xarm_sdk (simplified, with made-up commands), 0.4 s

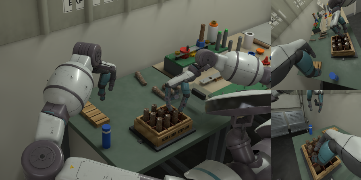R 621 -169 140, -35 34 -88, 71 71 -1, 12, tips 21 34 153, 24 76 155, 9 56 78. L 758 95 253, 0 1 -100, -49 87 0, 34, tips 21 -20 153, 21 -95 155, 9 -54 93. Base. Camera -322 857 1126, 64 -54 -55, -63 -78 3
right.set_servo_cartesian([620.6, -168.6, 140.3, -179.5, -28.9, 134.9])
right.set_gripper_position(83)
right.move_thumb(20.7, 34.2, 152.8)
right.move_index(23.8, 76.5, 155.1)
right.move_middle(9.1, 55.9, 78.1)
left.set_servo_cartesian([758.0, 95.4, 253.2, 179.8, 0.3, -150.6])
left.set_gripper_position(242)
left.move_thumb(21.0, -20.3, 153.1)
left.move_index(21.5, -95.2, 154.7)
left.move_middle(8.5, -54.1, 92.9)
base.move(0.0, 0.0, 0.0)

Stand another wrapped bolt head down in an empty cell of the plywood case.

right.set_servo_cartesian([684.8, -194.4, 166.3, -181.2, -22.3, 140.0])
right.set_gripper_position(179)
right.move_thumb(21.4, 26.4, 153.1)
right.move_index(21.8, 88.6, 154.9)
right.move_middle(9.0, 54.9, 89.1)
left.set_servo_cartesian([757.8, 95.8, 253.4, 179.8, 0.3, -150.6])
left.move_thumb(21.2, -19.9, 153.1)
left.move_index(21.1, -94.5, 154.7)
left.move_middle(8.5, -54.2, 92.8)
base.move(-0.1, 0.2, 0.0)
